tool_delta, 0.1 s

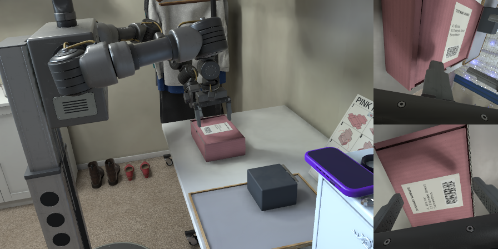R 63 545 1224, 6 100 1, -97 6 -21, 110. L 12 571 1344, 20 63 -75, 7 -77 -63, 0. Base. Camera 1491, -3 41 91, 100 8 0

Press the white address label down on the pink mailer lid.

R552513473506501488500 L497513474510502502540 B500500500
